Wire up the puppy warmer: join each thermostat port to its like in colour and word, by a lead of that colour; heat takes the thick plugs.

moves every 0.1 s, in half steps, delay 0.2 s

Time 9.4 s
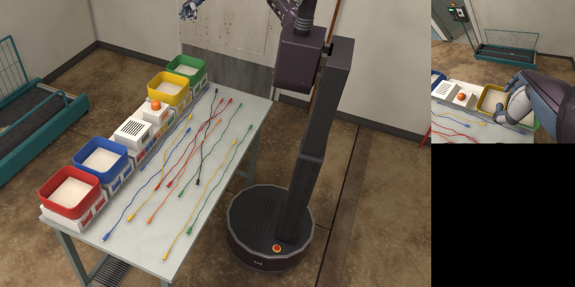C545 R472707655491568427419538545016t514520591i514559592m505536562r492534555l482533550e563674679

R494594467411558470500e508586506
R498598480411564465500e520586504
R505608489408568460500e528590501
R514616503406572455500e531588498
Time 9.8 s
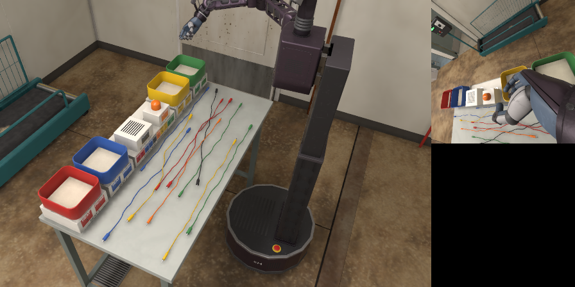C545 R469726647463514408450580532016t514520591i514559592m505536562r492534556l482533550e564690680

R525624517406578450500e543584496
R535630525407582448500e546580493
R532618528401588451500e548578488
R490542520397586471500e529570482
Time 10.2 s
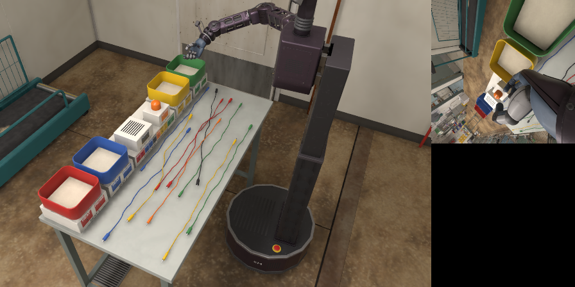C545 R470746650425484435483598495016t514520591i514559592m505536562r492534556l482533550e572707679

R422406500412566509500e490550476
R374270476434542549500
R374192465454528570500
R412200466456524570500
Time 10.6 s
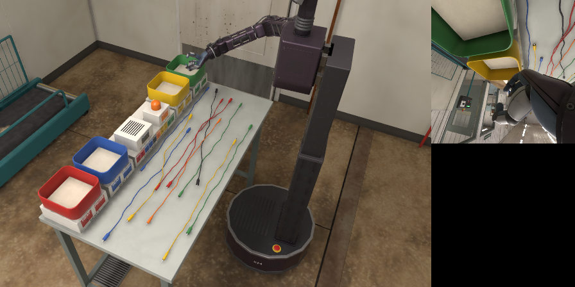C545 R460737654407464499472576441016t514520591i514559592m505536562r492534556l482533550e571717675

R456272482447524556500
R485378505432526535500
R500488530419530514500
R512582548408536497500
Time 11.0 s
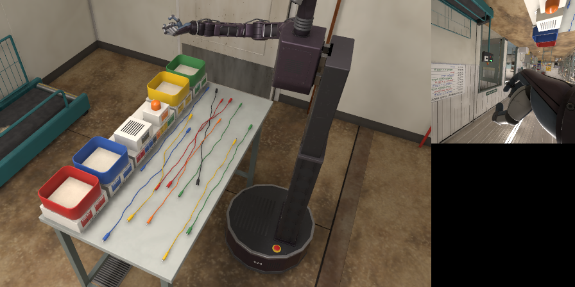C545 R448693651426439527441540429016t514520591i514559592m505536562r492534556l482533550e558724665

R528648559405540484500
R547686558408540477500
R570706557409542473500
R590714550415544471500
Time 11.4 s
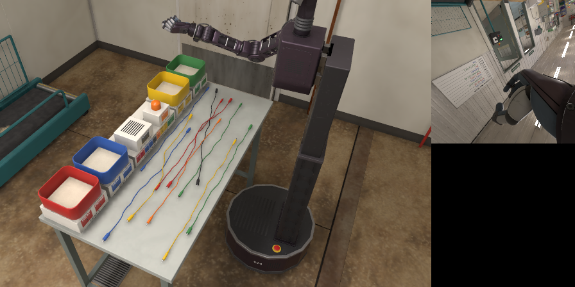C545 R451711663437474573425499434016t514520591i514559592m505536562r492534556l482533550e561745645

R608708538419546471500e559560399
R621700526425544473500e562548407
R628682514431544474500
R628660505441540476500
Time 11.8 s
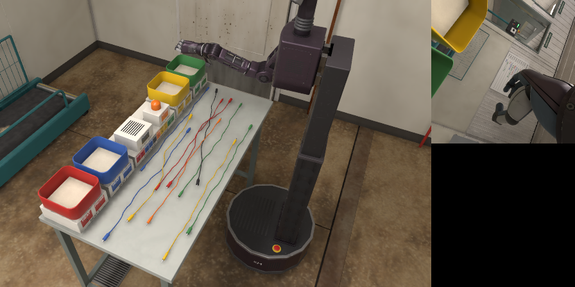C545 R470754674461533586408485464016t514520591i514559592m505536562r492534556l482533550e573757626

R623636497448538479500
R613614493456534482500
R609612489459530479500
R496504505500500500500t500496500i503481500
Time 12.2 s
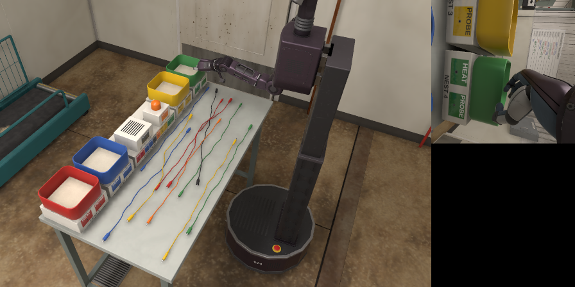C545 R494781675487567573401487495023t514520591i512573592m505536562r492534556l482533550e583761616

R464490509510492498500t499494500i506461504
Ri501495499
Ri500502500
Rt500499500
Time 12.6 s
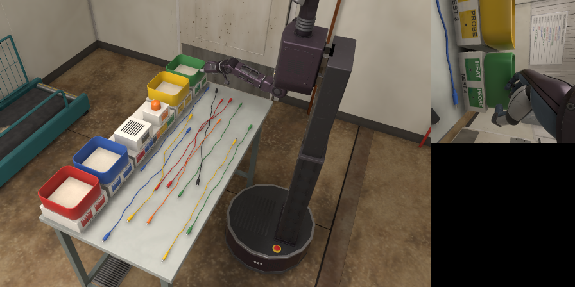C545 R497784676490571569401485500022t513515591i514562591m505536562r492534555l482533550e584762616

Rt501503500i500496501
R501494498t501505500
R503486497e510496508
R512484492499500497500e519498512
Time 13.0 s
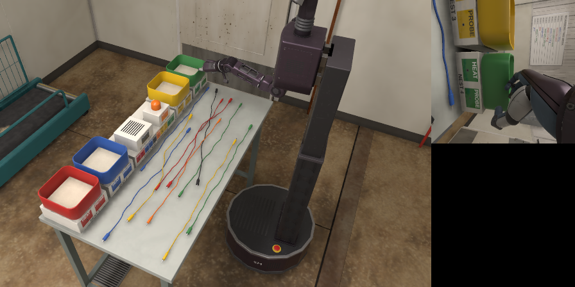C545 R498783675490571570401486500021t513515591i514562592m505536562r492534555l482533550e584761616

R521490491497502497500t500502499i501495498r500500499e523498514
R527518492493504495500t500499500i500500499r500501500e528500516
R530548495490506492500t501500500r500501500e531498524
R529574497488508488500t500501500e531496535
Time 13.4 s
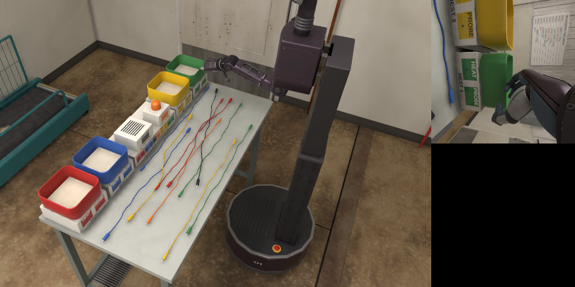C545 R500781674492572569401488501015t514519590i514557591m505536562r492534555l482533550e588761618

R530588500488510488500t500501500e528492542
R530588501487512490500r500499500e521492539
R529584499487510490500e509496519
R522564498488508493500e500500504
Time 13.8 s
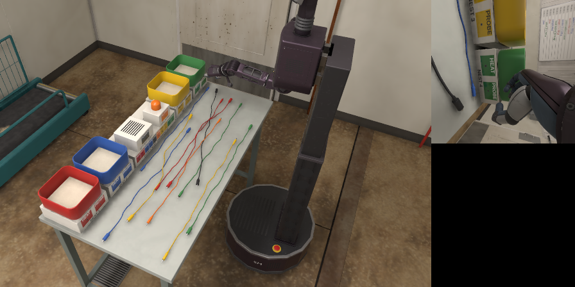C545 R507796674501577563400495507016t514520590i514559591m505536562r492534555l482533550e593760625

R514544497492506494500
R507522499
hold
hold
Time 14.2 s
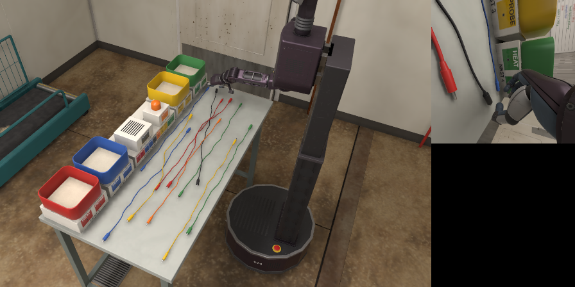C545 R511808674508581558401500513016t514520590i514559591m505536562r492533555l482533550e593760626

hold
R499500497
hold
R499512497
R498526499
R498538499
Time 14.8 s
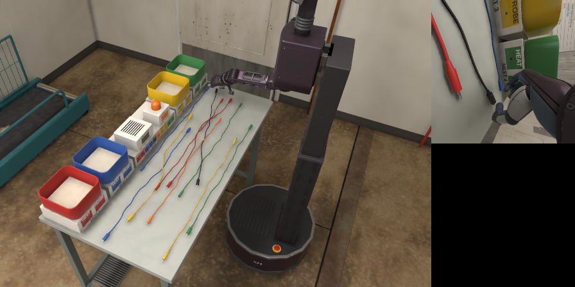C545 R511808674508581557401500513016t514520590i514559591m505536562r492533555l482533550e593760625

R498538499499498502500e491498505
R499530497e497496514
R501520498e500496515
hold
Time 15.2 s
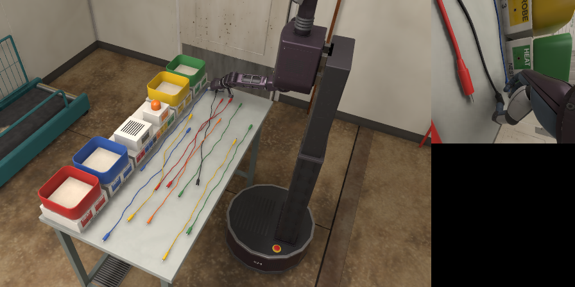C545 R511815674507582557401500512016t514520590i514559591m505536562r492533555l482533550e591760626

hold
Ri500500501
R501506498t501499501
hold
Rt501504501i500496501
R501504498
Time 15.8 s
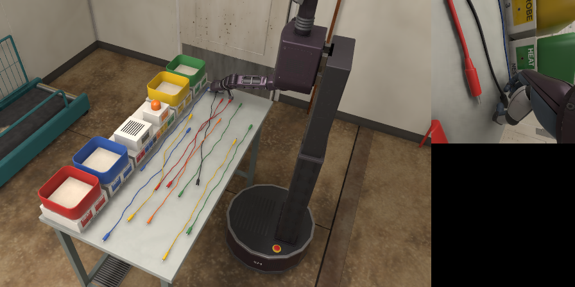C545 R511816674506582557401499512015t513520590i514559591m505536562r492533555l482533550e591759627

R501502498t501504500i500495500
Rt501503500i500495500
Ri501495500
Rt501500500i501495500
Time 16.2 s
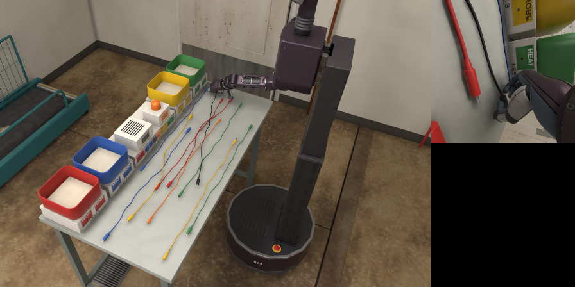C545 R511816674506582557401499512009t514524590i514555591m505536562r492533555l482533550e591759627

Rt500496500i500495500
Ri500495500
Ri500496500
Ri500496500
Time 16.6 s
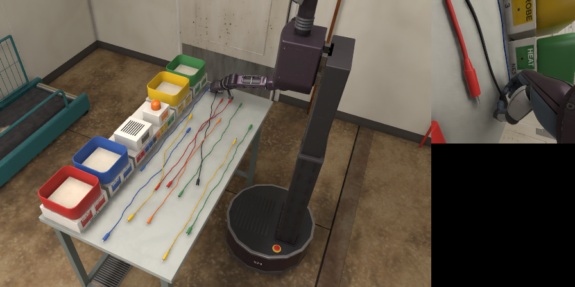C545 R510816674506582557401499512009t514522590i515549591m505536562r492533555l482533550e591759627

Ri500496501
Ri500496501
Ri500496500
Rt501504499i501498498
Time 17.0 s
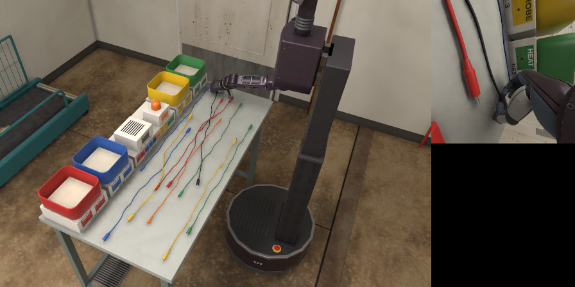C545 R510816674506582557401499512008t514521591i516546592m506536562r492533555l482533550e591759627

Rt501509497i501494496m500500498r500500498l500500498
Rt501513495i502491494m500500497l501500498
R502498496t502515493i503487491r500500497
R500490496i504485490m500500497l501501498
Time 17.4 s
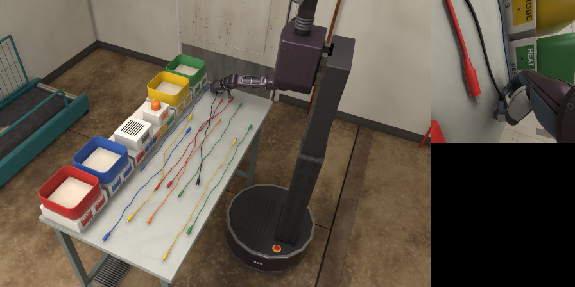C545 R511816674507582557401499512005t514524590i516546591m506536560r492533554l482533549e591759627

R499476491501502498500t502515492i504484489r500500498
R501462487501506498500t501509496i503488493m500500497r500500498l500500498
R506456485500514500500t500505497i502491495r500500498l500500498e508502490
R514460486500524500500m500500497r500500498e505502489
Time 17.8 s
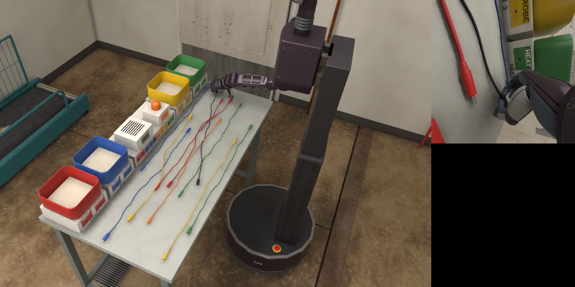C545 R511812673508582557401500514003t515525590i516546592m506536557r492533551l483533546e592760626

R523480486498536499500i502490495r500500498l500500498e499504487
R527500487499544497500m500500498r500501498e490504487
R525522491501542498500e486502492
R520534493501534498500e484500498
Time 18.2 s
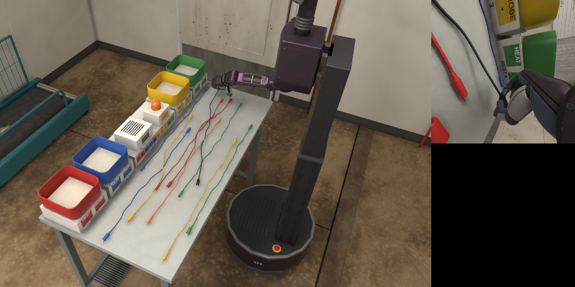C545 R515808670520582553406501535004t515525591i516546592m506536554r492534549l482533544e593760624

R513538495500522500500i502490494m500501499r500501499l500501499e488498504
R506532496500510500500e491498507
R503524499e493498506
R501516498r499501499l500501500e495500502
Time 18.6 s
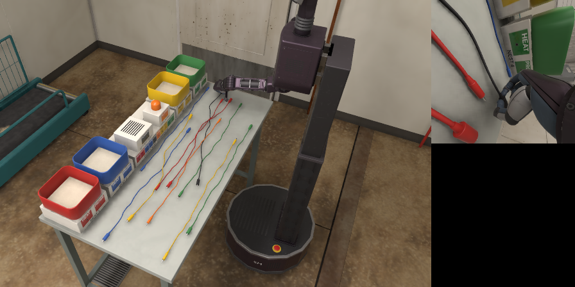C545 R519815669530582549414501550004t515525591i516546592m506537553r492535548l482534543e590760624

R498508499500500500500e497500501
Rt500507496i502489493e499500502
Rt500509495r500501500
Rt500511494i502487492
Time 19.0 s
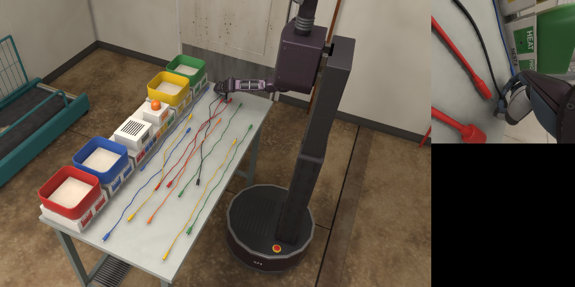C545 R519816669529582549414501550004t515525591i516545592m506537553r491536547l482535543e589760624

Rt500513493i503486490
R500504500t500508496i502491495
R499502497t500501499i500498499
R501496498t500498500i500502500
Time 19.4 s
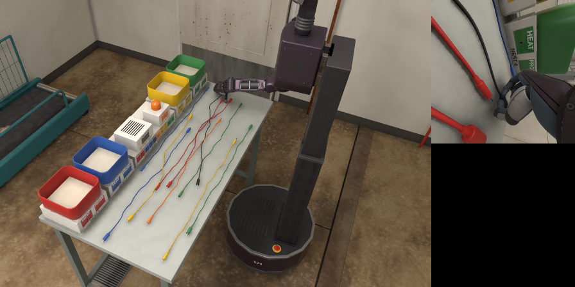C545 R519816669529582549414501550004t515525591i516545592m506537553r491536547l482535543e590760625

R498490499t500496500i500504500
R498482499t500493500i499510499m500500501r500499501l500499501
R499478497t499491500i498513499m500499505l500500502
R495474491499500502500t499497500i498509500m500498506r500498503l500499504
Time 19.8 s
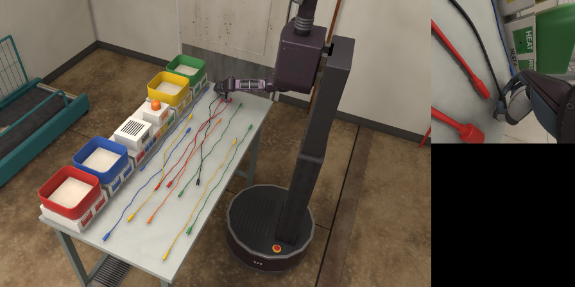C545 R518814669530582549414501550011t515521591i515551592m506537553r491536547l482535543e590760625

R485468479498496506500t499502500m500499506r500499506l500499502
R468460463494492508500t500503500m500500505r500499505l501498503
R450454443490488513500r500500504l501499503e491498505
R435450426486486518500l501500503e482498506
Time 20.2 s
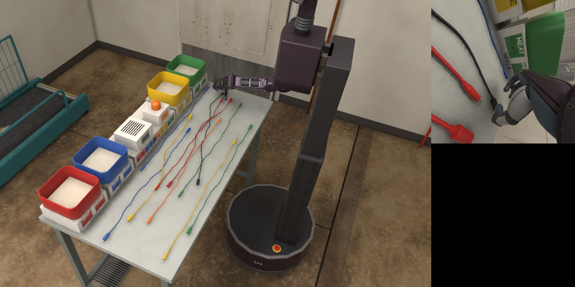C545 R516808666526584548412499548017t514519591i514560592m506536560r492534553l482533547e591760624

R427454416486484518500e474500494
R423462410487482516500r500500501l500500501e462504476
R420476404489482515500e454500475
R419486402492484510500e444496483
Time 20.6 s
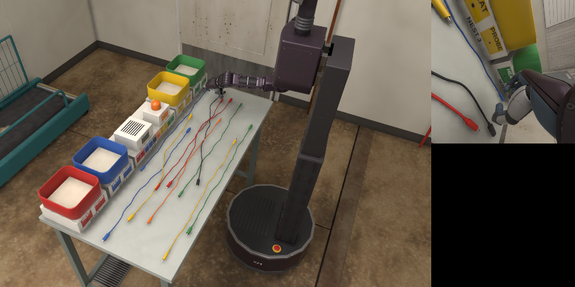C545 R502800650511590542408493539017t514519591i514560592m506536562r492534555l482533550e586760622

R420498400497488503500e431492474
R427508405504492495500e423490455
R433520410514496488500e416482448
R446534421518498483500e411472463
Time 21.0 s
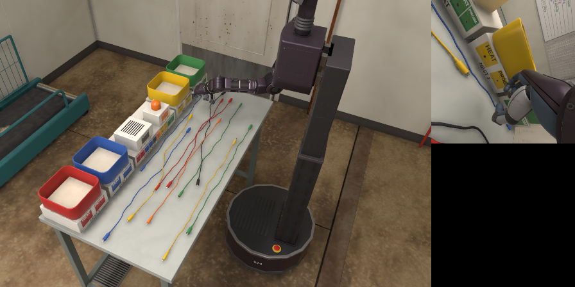C545 R486799631505591541405491531017t514519591i514560592m506536562r492534555l482533550e573759616

R459546438518500482500e411464479
R472548458516502483500e421462482
R482538475512502488500e440470482
R491524485508500492500e463480485
